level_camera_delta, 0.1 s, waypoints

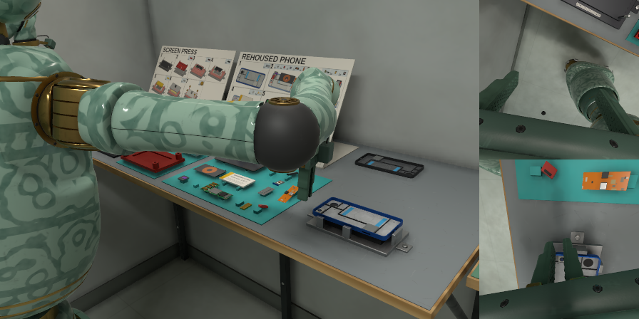R 107 402 773, -10 99 -3, 49 8 87, 13. L -599 251 1197, 0 100 0, 82 0 -57, 110. Base. Camera 463, -3 38 92, 100 7 0

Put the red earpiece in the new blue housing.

R484501512498484508500 L500500501 B500500500
